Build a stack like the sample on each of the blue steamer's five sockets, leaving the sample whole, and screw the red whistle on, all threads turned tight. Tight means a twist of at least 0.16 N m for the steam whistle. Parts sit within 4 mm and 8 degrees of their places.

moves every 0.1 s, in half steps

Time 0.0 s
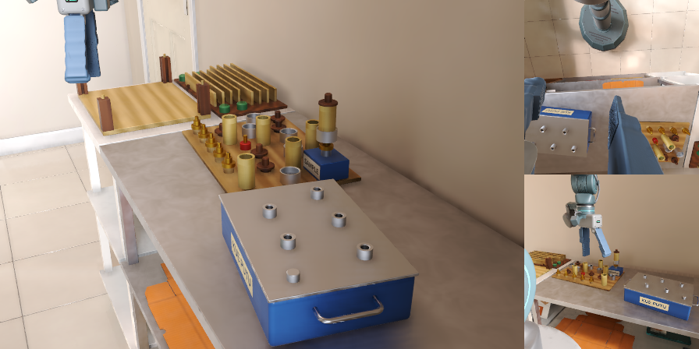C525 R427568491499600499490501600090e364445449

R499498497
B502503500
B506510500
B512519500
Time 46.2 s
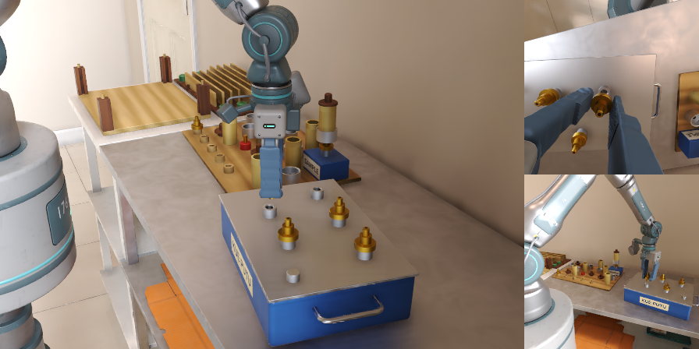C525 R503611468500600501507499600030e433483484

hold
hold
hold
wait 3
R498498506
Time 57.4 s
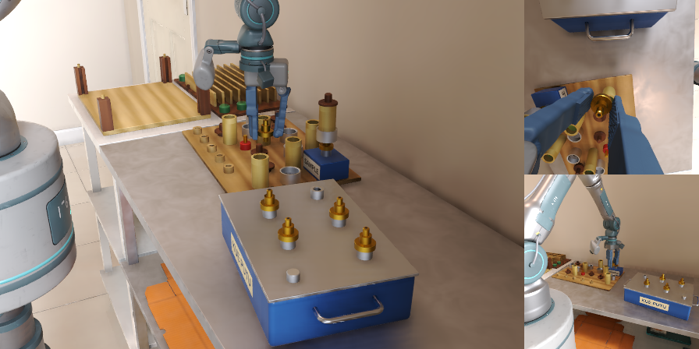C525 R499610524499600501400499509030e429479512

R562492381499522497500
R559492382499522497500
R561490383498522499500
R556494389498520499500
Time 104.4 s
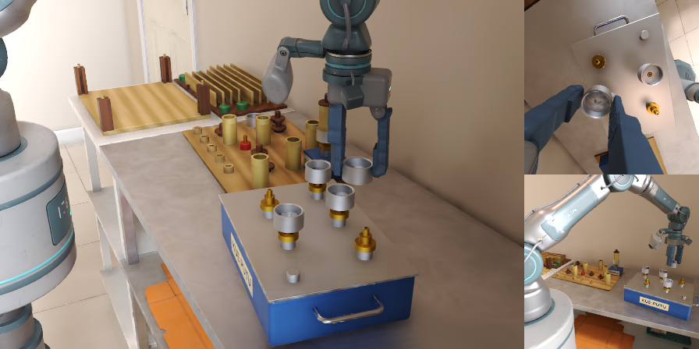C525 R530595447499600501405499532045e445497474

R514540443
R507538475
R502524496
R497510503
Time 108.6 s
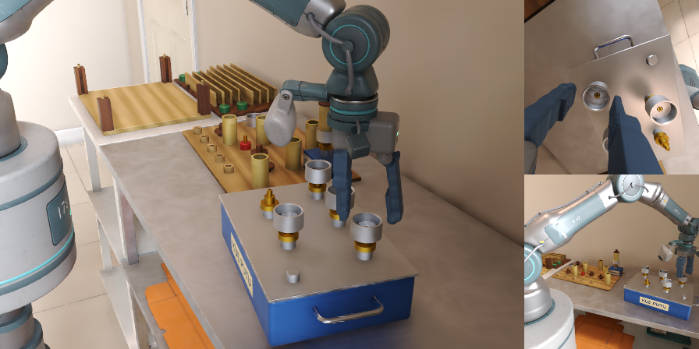C525 R530604436501600500406500533056e447504468

R485444565500496500500
R478460597500486500500
R473482619499476502500
R472496627499472502500
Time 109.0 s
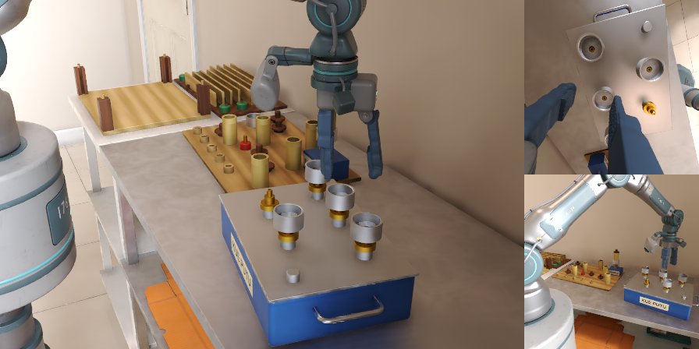C525 R525598458500600500402500521056e442493478

R473498630500472500500
R471498629502472501500
R470498631502470501500
R473500630502470501500
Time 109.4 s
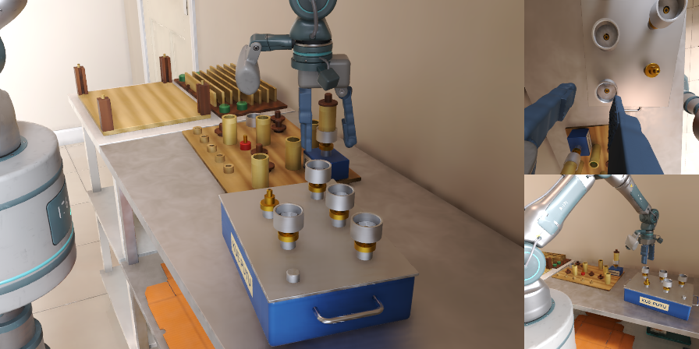C525 R519598486500600500400500499056e437485491

R470500631502472501500
R471500629502472501500
R471500629500470500500
R473500630500470500500
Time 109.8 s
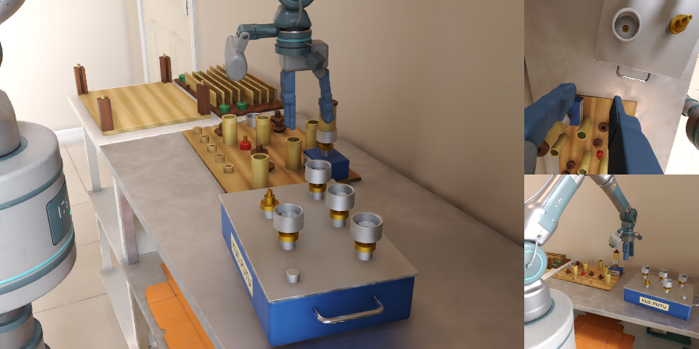C525 R514599514501600499403500477056e434482504

R473498630502472501500
R472500627502472501500
R470500626502470501500
R471500629502470501500
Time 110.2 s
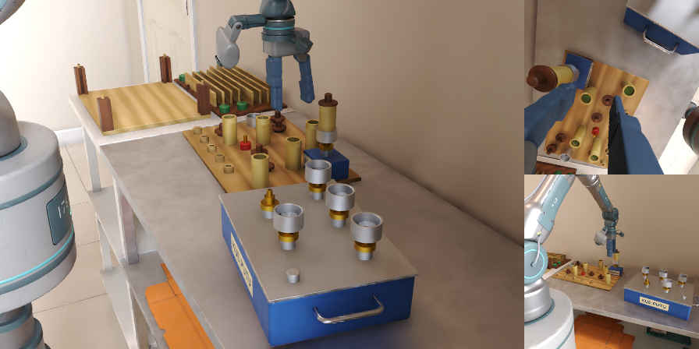C525 R508599542500600499410500456056e431482517

R472500627502472501500
R472500627502472501500
R472500627502470501500
R472500627502470501500
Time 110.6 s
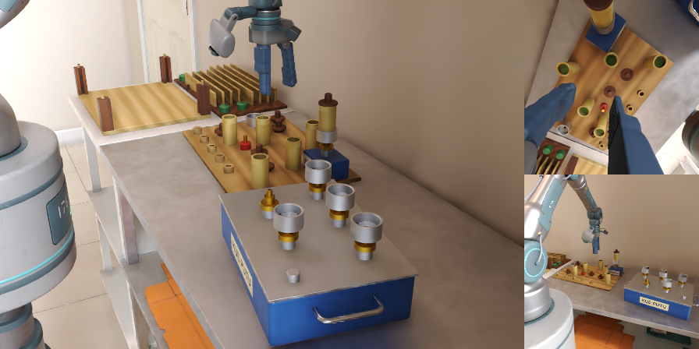C525 R501600570500600499422499437056e429485530

R472500625503472499500
R472502625503472499500
R472506625503472499500
R473520623502472501500
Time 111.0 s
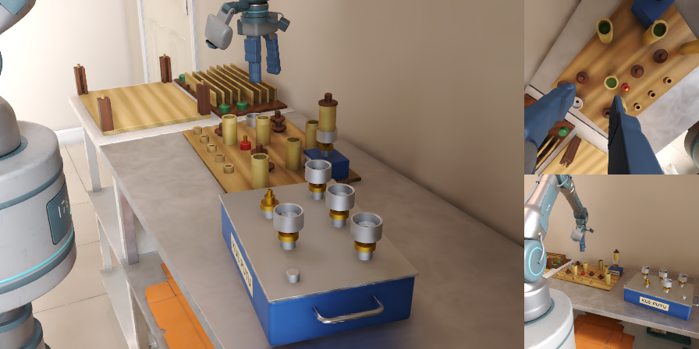C525 R496601598500600499437500422056e428491545

R475536618502472501500
R479560604502476501500
R482578588503482499500
R486590559503490499500
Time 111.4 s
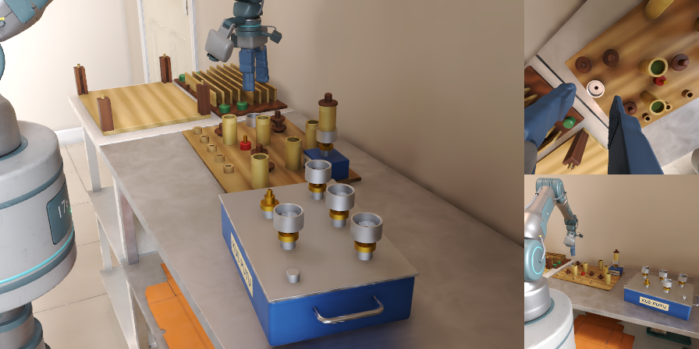C525 R491616620500600499451499413056e430506559

R493586532
R498566510
R499542502
R499518497
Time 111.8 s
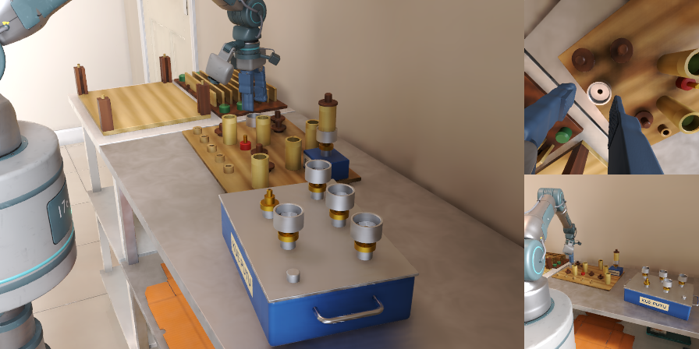C525 R491629623500600499451499413056e432516564

R499502497
hold
hold
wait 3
R499498493
